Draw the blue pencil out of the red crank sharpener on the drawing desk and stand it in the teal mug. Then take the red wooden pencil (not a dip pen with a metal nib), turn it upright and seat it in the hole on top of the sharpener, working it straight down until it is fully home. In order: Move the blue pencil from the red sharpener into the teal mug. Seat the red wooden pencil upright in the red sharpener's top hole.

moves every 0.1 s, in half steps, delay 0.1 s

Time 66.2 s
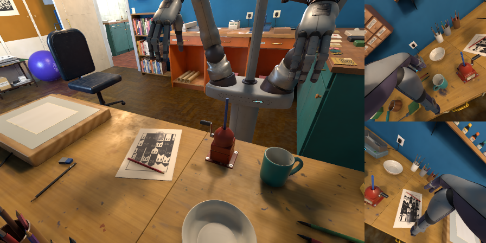C534 R489536402500600500454500411106t516488636i528615637m506616638r482616634 L574542367499600500546501589106t517512636i528385637m506384638r482384634

hold
Lm500501500
Lm500519500r501510502
Lm500542495r504541499
Lm500565476r506569479
Li500501500m500560461r505569459
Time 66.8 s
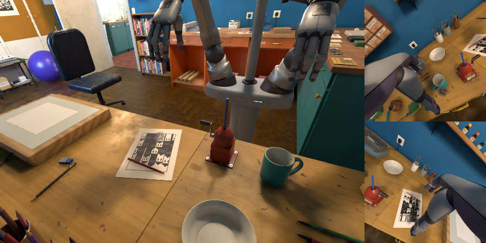C534 R489536402500600500454500411106t516488636i528615637m506616638r482616634 L574542367499600500546501589096t517512636i528385637m505414636r485410636

Lr503542463
hold
Lm500503494r500505490
Lr500503491
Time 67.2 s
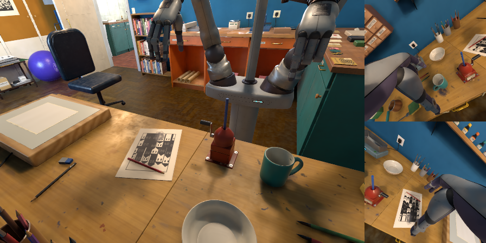C534 R489536402500600500454500411106t516488636i528615637m505616638r482616634 L574542367499600500546501589071t517512636i528386637m505463600r489466596

Rm500498500
Rm500480500r501490502
Rm500458495r504459498
Rm500436476r506431479
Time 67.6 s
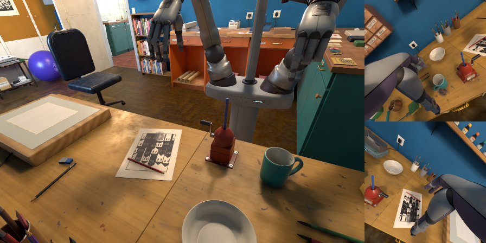C534 R489536402500600500454500411101t516488636i528615637m506596638r484602636 L574542367499600500546501589071t517512636i528386637m506464599r489469588

Rm500441461r505431459
Rr503458464
Rr501482474
Rr500495488
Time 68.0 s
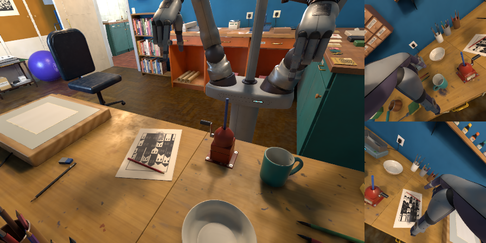C534 R489536402500600500454500411072t517488636i528615637m506538602r489535599 L574542367499600500546501589071t517512636i528386637m505464599r489469588

Ri500499500r500497492 Li500501500
Rt500506501i499494501r500499496 L494506499504500505500t500494501i499509501
Rt500511501i499488501 L486512495513502513500t500489501i499515501
Rt500513501i499486501 L480518493519504521500t500487501i499514501
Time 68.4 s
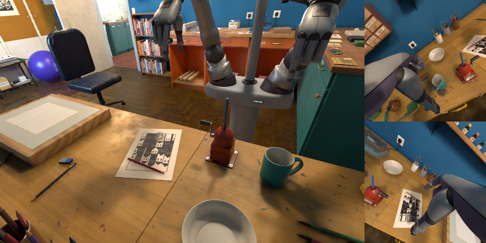C534 R489536402500600500454500411066t517491636i528611638m506537599r489531589 L573543367496600502546500589065t517509636i528392638m505464599r489469588

Rt500512500i499489500 L474522492522504526500t500488500i499512498
Rt500510498i499490496 L471526492524504527500t500490498i499511489
Rt500510493i499490490 L471526492524504527500t500490493i499512482
Rt500512484i499488481 L472526494524504527500t500489484i499512479
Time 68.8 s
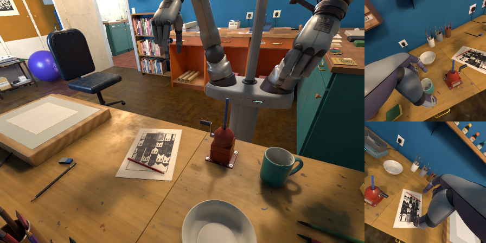C534 R489536402500600500454500411043t517507636i527595637m506537599r489531588 L566548366478596519549494587041t517493636i526409632m506464599r489469588

Rt500513481i499488479 L471528492525504529500t500487481i499511485
Rt500511485i499489485 L471528492525504529500t500489485i499510492
Rt500510490i499490493 L470528493524504527500t500490491i499509498
Rt500510495i499491498 L470528493524504527500t500490495i500505500
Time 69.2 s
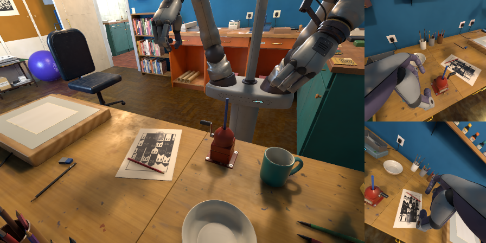C534 R489536402500600500454500411017t517524615i526578614m505537599r489531588 L558554365458582538555489583016t517477616i525425614m505464599r489469588

Rt500504498i500495500 L470528493525504529500t500496498i500504500
Rt500504499i500496500 L470528493525504529500t500496499
Rt500501499i500498499m500499499r500500499 L470528493525504529500t500500499i500502499m500500499
Rt501506498i500494497m500498495r500499496 L470528493525504529500t500496499i499505498m500502496r500501496
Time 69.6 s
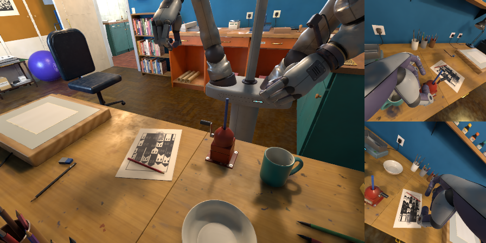C534 R489536402500600500454500411009t517529613i525572614m505537599r489531588 L552559364446566551559487579009t517471613i525428614m505464599r489469588

Rt500501500i500499500m500500499r500499500 L470528493525504529500t500501500i500501500m500501500r500501500
Rt500503499i499496499m500500498r500499499 L470530493525504529500t500497499i500502499m500501499r500501498
Rt499498501i500502502m500501503r500501502 L470530493525502529500t500501500i500497501m500499502r500500502
Rt500499500 L468530494525502529500t500499500
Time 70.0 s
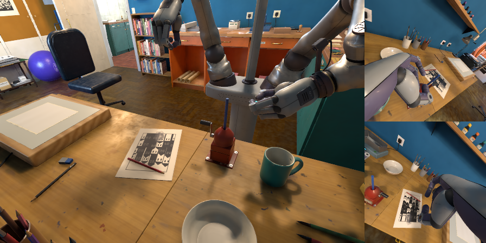C534 R489536402500600500454500411003t517533612i525569613m505536596r489530587 L544564363436543564565486575005t517469612i525431613m505465597r489470586

Rt500499501 L468532494525504529500t500501500
L466530498525504529500
L465524504524504527500
L467518513521504524500
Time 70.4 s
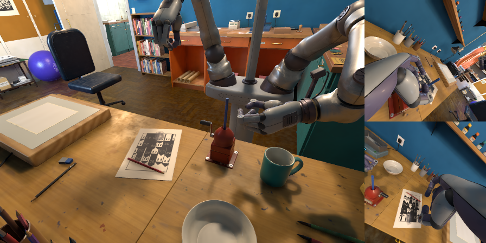C534 R489536402500600500454500411006t517532613i525571614m505536599r489531588 L537569363432516571570487570007t517470612i525428614m505464598r489470588

L470512520517502519500
L479504519511500511500
hold
L500500503
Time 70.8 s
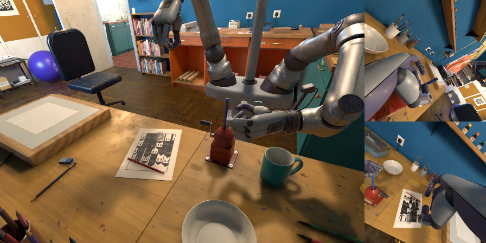C534 R489536402500600500454500411006t517532613i525571614m505536599r489531588 L531570366432500573573489568007t517470612i525428614m506464598r489470588

hold
hold
L494500505t500496500i500505500
L487500513
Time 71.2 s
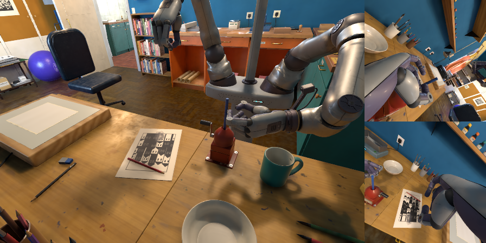C534 R489536402500600500454500411006t517532613i525571614m506536599r489531588 L531570367432500573572489568006t517469612i525429614m506464598r489470588

L482498519
L483498521t500497500i500505500
L487498515i500505500
Lt500498500i500505500
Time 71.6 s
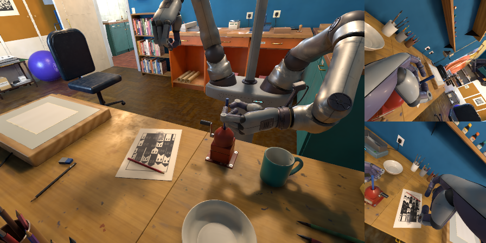C534 R489536402500600500454500411006t517532613i525571614m505536599r489531588 L528570371432500573572488568000t517465612i524435614m505464598r489470588

L498500501t500497500i500505500
Lt500497500i500505500
Lt500496500i500502500
Lt500496500i500498500
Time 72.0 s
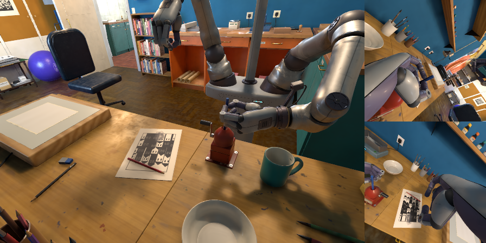C534 R489536402500600500454500411006t517532613i525571614m506536599r489531588 L527570371432500573572488568000t517461613i524441614m505464598r489470588

Lt500500499i500502499
Lt501497498i500507496m500501497r500501497
L500498500t501493495i499511492m500502495r500502495
L500494500t501489494i499511492m500502495
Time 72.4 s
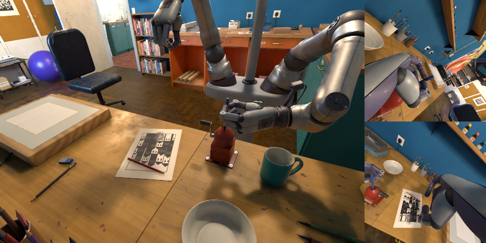C534 R489536402500600500454500411006t517532613i525571614m506536599r489531588 L527570371432500573572488568000t517460612i524442613m506465596r489471585

L500490500m500502495r500501495
L500480500t502489494i499511494m500502495r500501495
L500472500t502489493m500502495r500501495
L500476500m500502495r500501495
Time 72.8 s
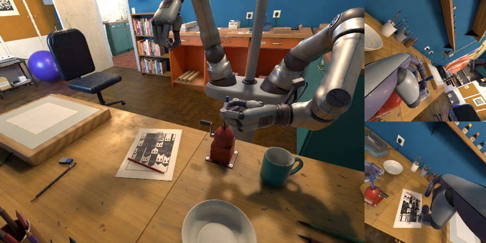C534 R489536402500600500454500411006t517532613i525571614m505536599r489531588 L527567371432500573572488568000t516459613i524444612m506467590r489472580

Lt503488491m500501495r500501495
L500494500m500501495r500501495
Lm500501495r500500496
hold
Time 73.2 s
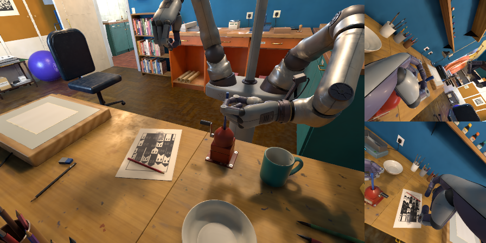C534 R489536402500600500454500411006t517532613i525571614m505536599r489531588 L527565371432500573572488568000t516459614i524444613m506469583r489473573

L500492500t502490492i499508494m500500496r500499497
L500482500t502491493i499507496
L500468500t502492493i499506496
L499458498m500499498
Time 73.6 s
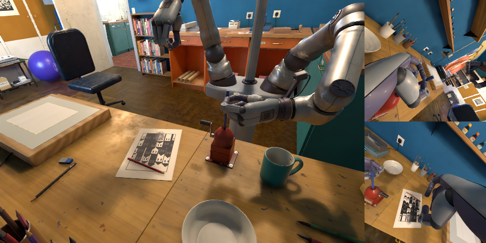C534 R489536402500600500454500411006t517532613i525571614m506536599r489531588 L527562371432500573572488568000t516459614i524444613m505469580r489472571

L514452489497500500500t502493494i499505497m500499499
L538450473494500495500
L563470457493500491500
L578490447491500489500i500505498
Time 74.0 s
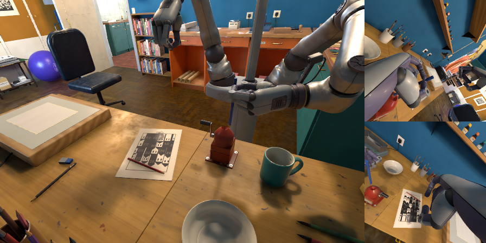C534 R489536402500600500454500411006t517532613i525571614m505536599r489531588 L533552367432504573572489568000t516459614i524443613m505468578r489472570

L586508441490500487500
L583520444490500487500
L572526449493500491500
L558524460492500493500
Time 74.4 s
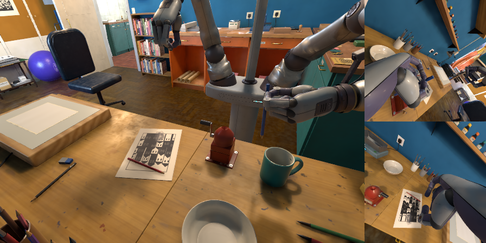C534 R489536402500600500454500411006t517532613i525571614m505536599r489531588 L553556353432516572571487569000t517459614i524443613m506468579r489472570

L536516475494500495500
L515508491
hold
Li500504498
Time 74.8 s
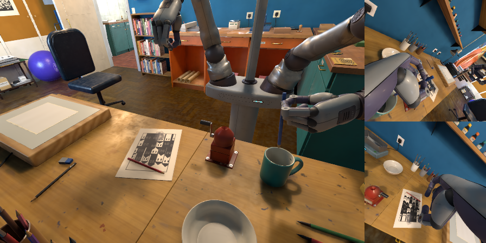C534 R489536402500600500454500411006t517532613i525571614m506536599r489531588 L558558350433519571570487570000t517459614i524443613m506468579r489472570

hold
L498514501498500497500t502494494i500503499
L498540501494500492500t502495495
L497564502491500489500i500502500
L498578504487500487500t501496495
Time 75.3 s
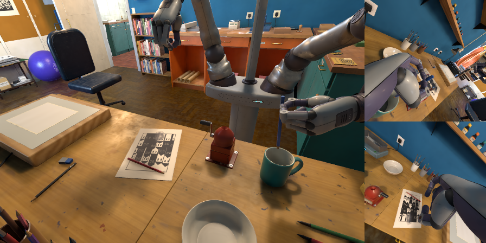C534 R489536402500600500454500411006t517532613i525571614m506536599r489531588 L558564350434524571570487570000t517459613i524443614m506468579r489472570

L498586504486500485500
L498588504485498484500
L498574504489498486500t500497496
L498550504494500492500
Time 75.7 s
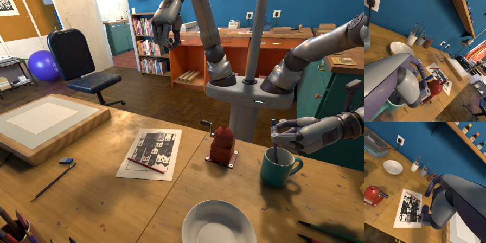C534 R489536402500600500454500411006t517532613i525571614m506536599r489531588 L557581351436536568568486572000t518459613i524442614m505468579r489472570

L498530501
L500518500
L500510500
L500504500
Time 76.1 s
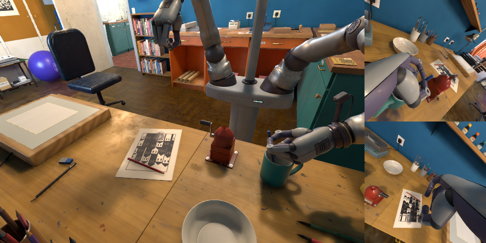C534 R489536402500600500454500411006t517532613i525571614m505536599r489531588 L557590351437540567568486572000t517459613i524442614m506468579r489472570

L500502500
hold
hold
R486524488 Lt501498498i500502499
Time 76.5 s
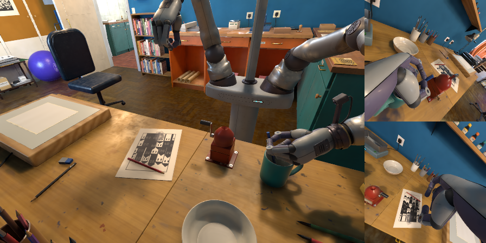C534 R489536402500600500454500411006t517532613i525571614m505536599r489531588 L557590351437540567568486572000t517459613i524442614m506468579r489472570

R470550475500502500500 L502494499499500498500t500499499i500501500
R460568465502504499500 L510470487494498492500t500501500i500499500
R456574463502504499500 L520442480486496485500i500499500
R454578460 L525428486481496479500t500502500i500498500
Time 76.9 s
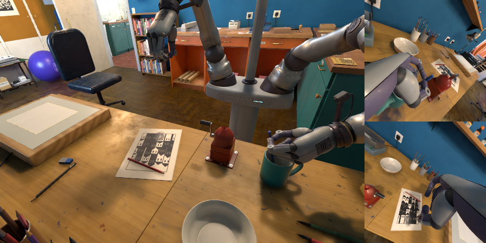C534 R483547396501600501453501412006t517532613i525571614m505536599r489531588 L559586349438545564566486574000t517460614i524441615m506468579r489472570

R454578460501504502500 L524426499478496474500t500503500i500498500
R452580461 L520434513475496474500t500505501i500495500m500500501r500500501
R451580459500504500500 L514444525474496472500t500509501i501489500m500499509r500499509
R453578458502504499500 L512450529475496471500t500506500m500498510r500499512
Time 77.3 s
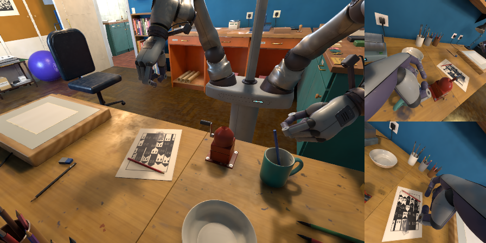C534 R474563389501600502451502413006t517532613i525571614m505536599r489531588 L563573349445563554561487578000t517463614i524438615m506468579r489472571

R453580458 L513450530475496471500m500497510r500499512
R454578460500504500500 L513452530475496471500t500500498i500498499m500497510r500498509
R454578460 L510452530475494471500t500500499m500498509r500498506
R454580460501504502500 L510450530475494471500m500499507
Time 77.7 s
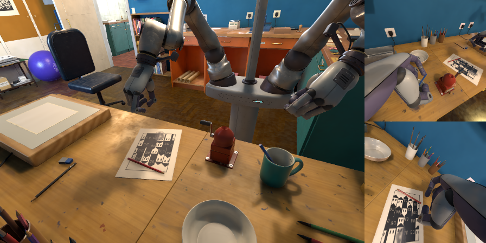C534 R463582379502600504449504414006t517532613i525571614m506536599r489531588 L567562356461584537555489583005t517469613i525429614m505465593r489470585

R454580460 L512450531475496471500m500499504
R454578460500504500500 L512452529475496471500r500500501
R454580460 L510452530475496471500
R464582470500502500500 L510454530476496473500
